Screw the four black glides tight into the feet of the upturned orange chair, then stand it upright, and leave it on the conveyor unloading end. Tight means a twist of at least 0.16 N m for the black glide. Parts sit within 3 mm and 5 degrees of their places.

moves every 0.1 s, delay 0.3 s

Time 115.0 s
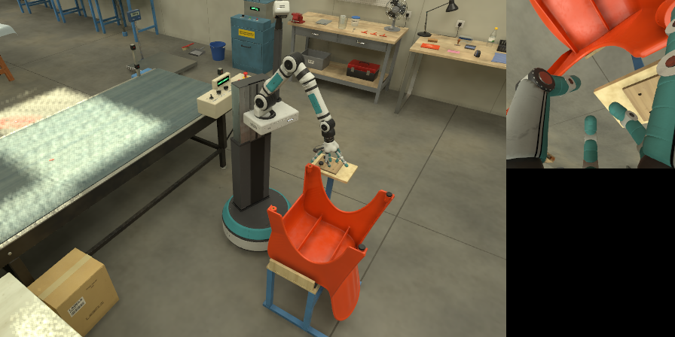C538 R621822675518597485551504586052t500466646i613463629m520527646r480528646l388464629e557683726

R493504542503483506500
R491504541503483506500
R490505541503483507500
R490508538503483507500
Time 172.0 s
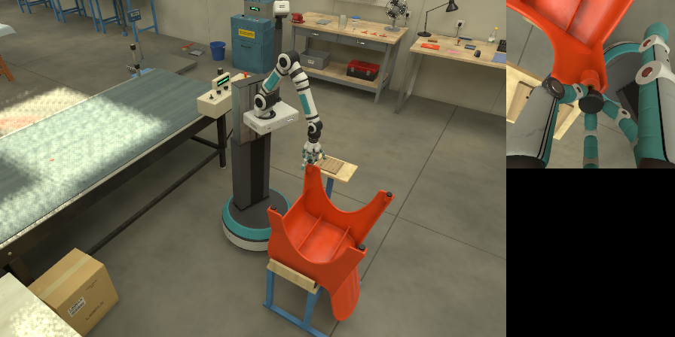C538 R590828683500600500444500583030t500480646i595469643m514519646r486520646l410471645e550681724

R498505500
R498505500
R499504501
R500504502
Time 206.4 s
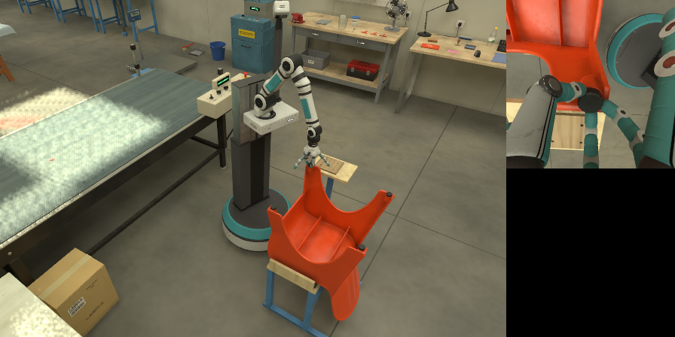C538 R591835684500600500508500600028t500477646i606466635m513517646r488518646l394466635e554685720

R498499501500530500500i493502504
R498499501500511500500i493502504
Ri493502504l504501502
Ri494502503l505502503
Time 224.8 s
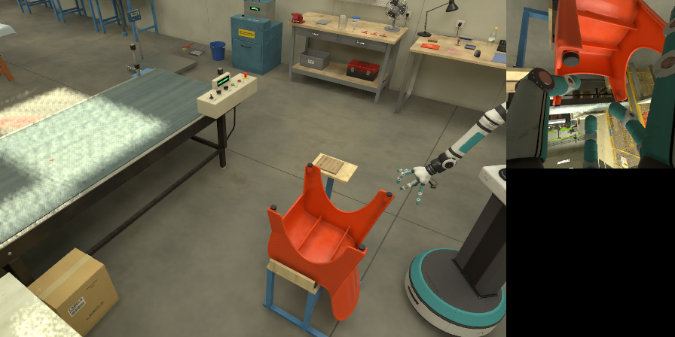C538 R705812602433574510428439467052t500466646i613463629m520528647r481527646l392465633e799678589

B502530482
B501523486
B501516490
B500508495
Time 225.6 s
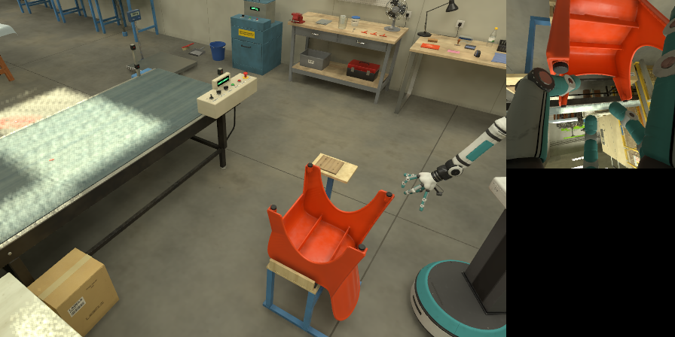C538 R708812594435574516425439473052t500466646i613463629m520528647r481527646l392465633e800678572

B502529483
B503536478
B503542474
B504548471
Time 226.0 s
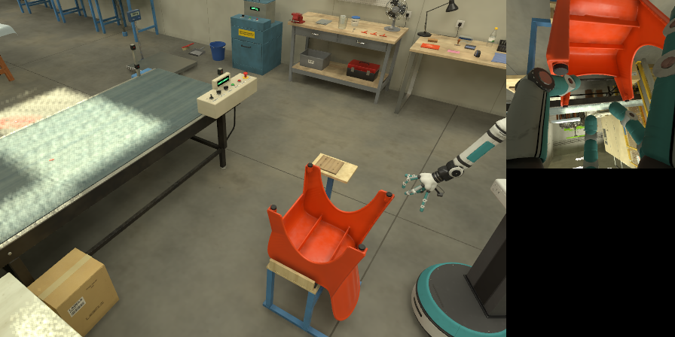C538 R709812591435574518424439476052t500466646i613463629m520528647r481527646l392465633e800678566

B504553467
B505557464
B505561462
B506565460
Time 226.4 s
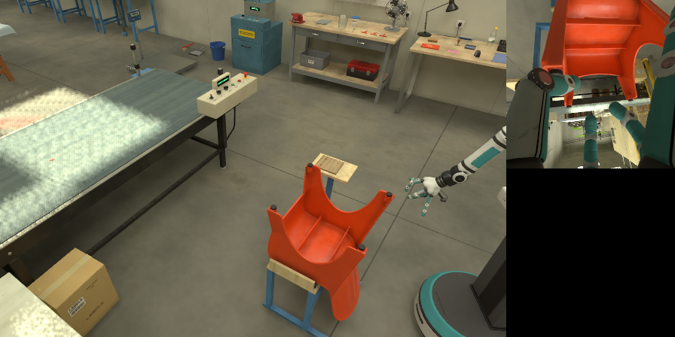C538 R710812584437574522423439482052t500466646i613463629m520528647r481527646l392465633e799678555

B506568458
B506569457
B506570457
B507570457
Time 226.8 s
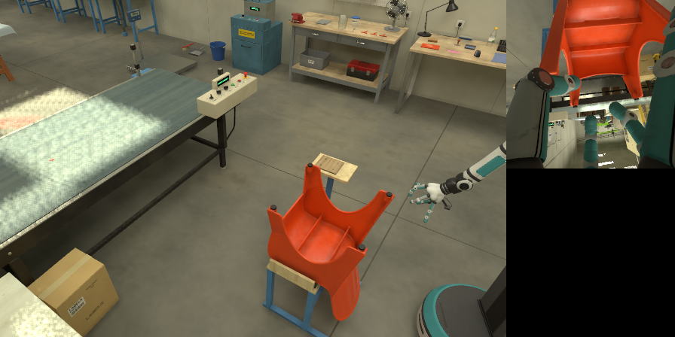C538 R710811572440574531421439492052t500466646i613463629m520528647r481527646l392465633e795678529

B507569457
B506568458
B505565459
B505562461
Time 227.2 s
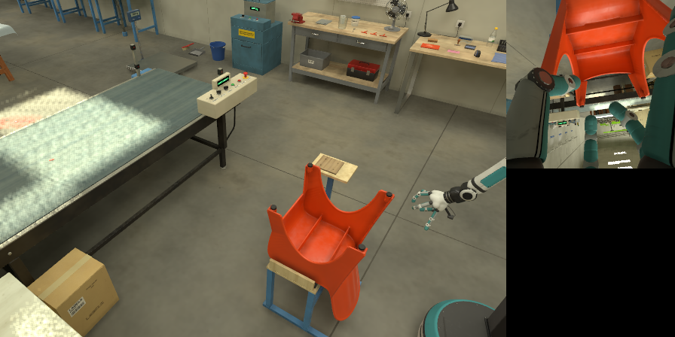C538 R709811560445574538421439502052t500466646i613463629m520528647r481527646l392465633e788678507

B505559464
B505554467
B504549470
B503543473
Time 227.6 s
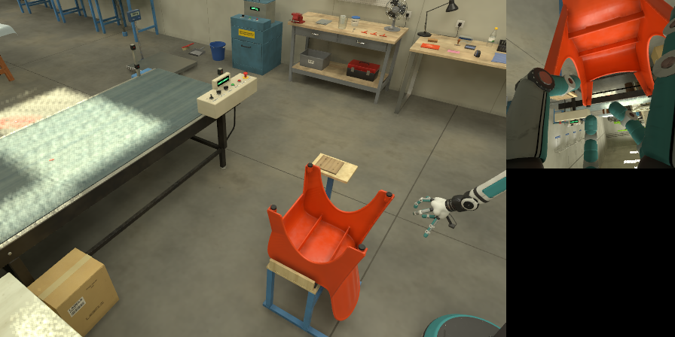C538 R708811551449574544421439511052t500466646i613463629m520528647r481527646l392465633e781678492

B502537477
B502530481
B502523486
B501516490
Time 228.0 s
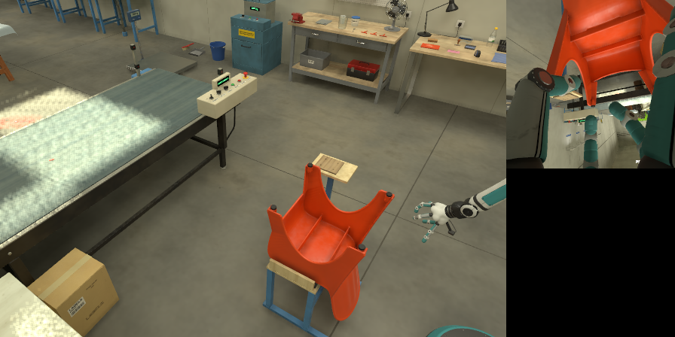C538 R705812542453574549423439518052t500466646i613463629m520528647r481527646l392465633e771678475

B500509495
hold
hold
hold
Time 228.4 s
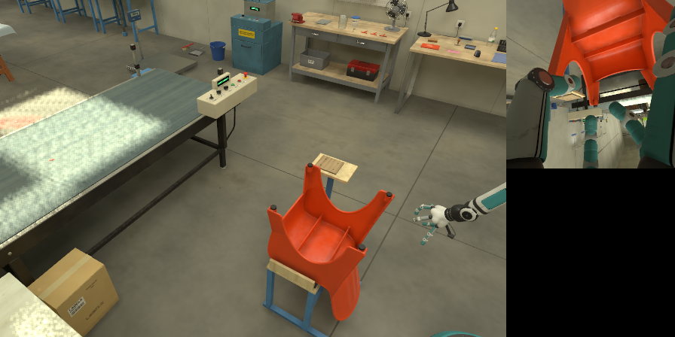C538 R704812540455574550423439521052t500466646i613463629m520528647r481527646l392465633e768678470

hold
hold
Rt500497501i499501501m501502501r498502501l497499498
Rt500484505i493503506m509513504r490513504l503501503
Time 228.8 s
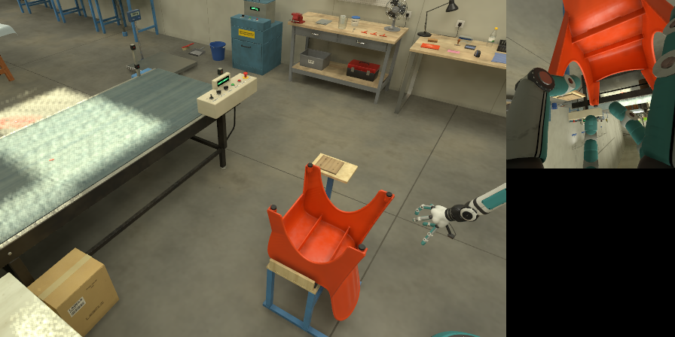C538 R704812540455574550423439521052t500466646i613463629m520528647r481527646l392465633e768678470

Rt500465505i483505512m521529504r478529505l513504509
Rt500456500i477507514m528538500r472538500l521507513
Rt500463495i480506511m524533495r476533495l519506510
Rt500478495m514519495r486519495l512504506
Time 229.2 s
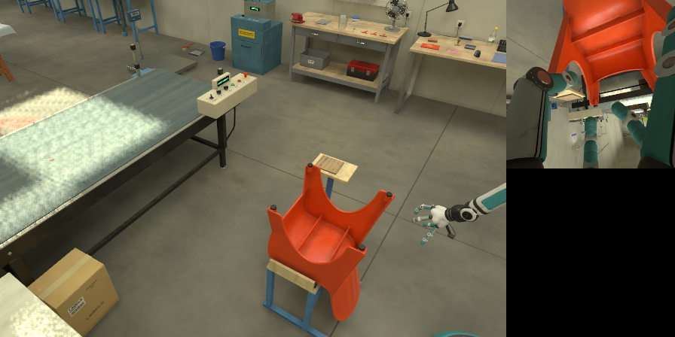C538 R704812540455574550423439521085t500448652i605466635m529540651r471540651l395466636e768678470

Rt500490497
Rt500496499r498503499
hold
hold
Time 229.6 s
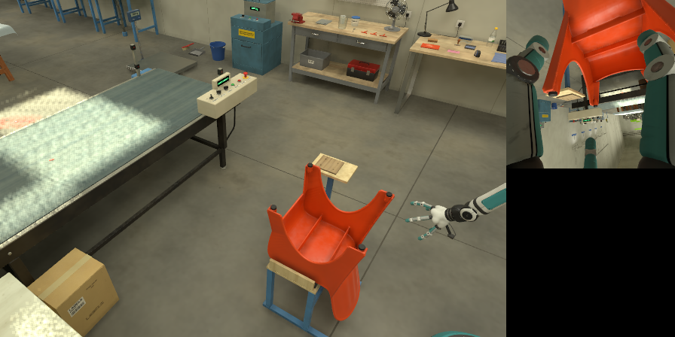C538 R704812540455574550423439521158t500411647i586472646m552572647r448572647l413472646e768678470

hold
R501501500
R501504500e500505500
R502508500e501509499
R502511500e501512499
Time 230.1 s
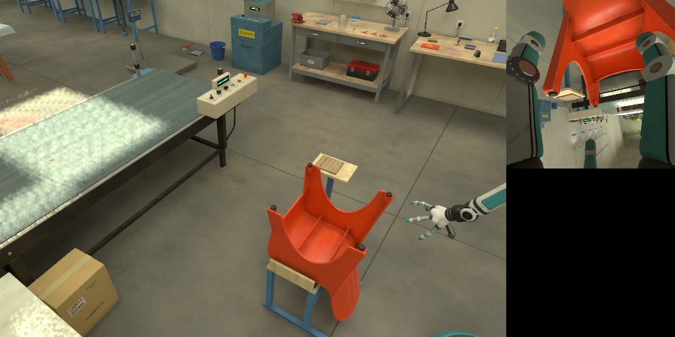C538 R704812540455574550423439521158t500409646i586472646m553572647r447573647l414472647e768678470

R501513500e501515499
R501517500e500518499
R501520499e500521500
R501523499e498522502
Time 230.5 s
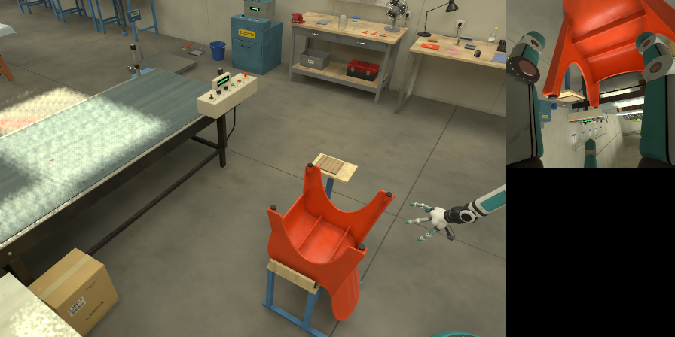C538 R704816540455574550423439521158t500410646i586472646m553572647r447573647l414472647e768683470

R501525500e496523504
R501522500e498522502
R501520500e500521500
R502519500e501521499
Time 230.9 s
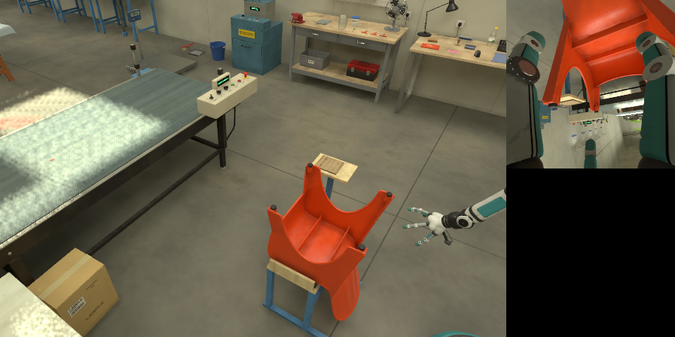C538 R704826540455574550423439521158t500410646i586472646m553572647r447573647l414472647e767693471

R502521500e500522500
R501521500e500522500
R501521499e500522500
R501520499e500521500
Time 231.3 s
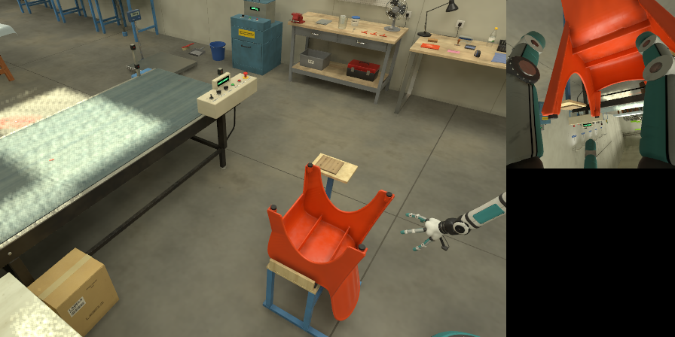C538 R704835540455574550423439521158t500410646i586472646m553572647r447573647l414472647e767702471

R501519500e500520500
R501519500e500520500
R501520500e500521500
R501520500e500521500
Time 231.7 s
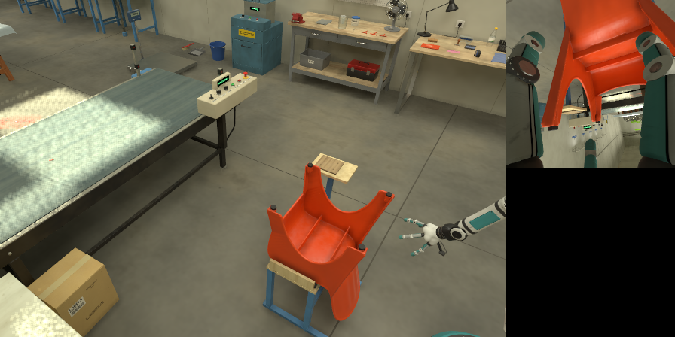C538 R704845540455574550423439521158t500410646i586472646m553572647r447573647l414472647e767711471

R501519500e501520499
R501520500e500521500
R501520500e500521500
R501520500e500521500
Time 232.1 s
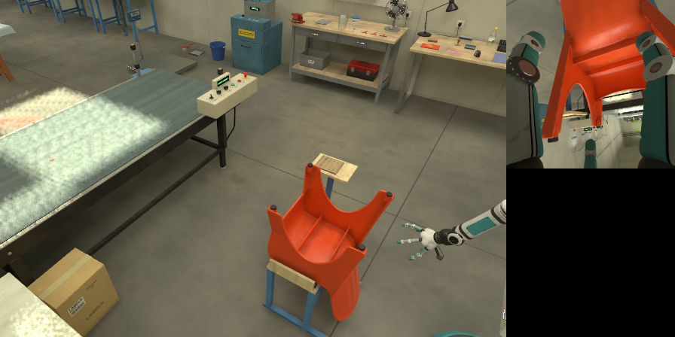C538 R704854540455574550423439521158t500410646i586472646m553572647r447573647l414472647e767720471

R501521499e500521500
R501521499e500521500
R501519500e501520499
R501520500e500521500
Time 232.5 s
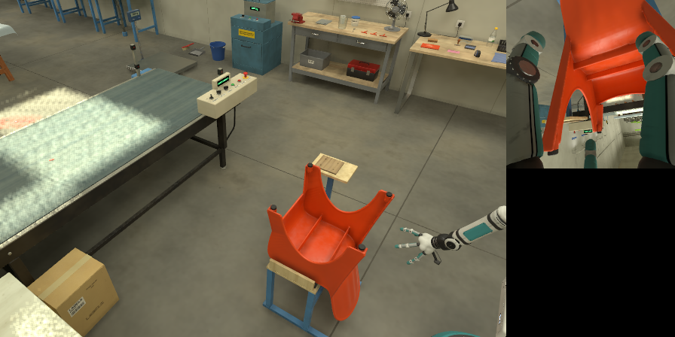C538 R704863540455574550423439521158t500410646i586472646m553572647r447573647l414472647e767729471

R501520500e500521500
R501521500e500521500
R501521500e500521500
R501520500e501521499
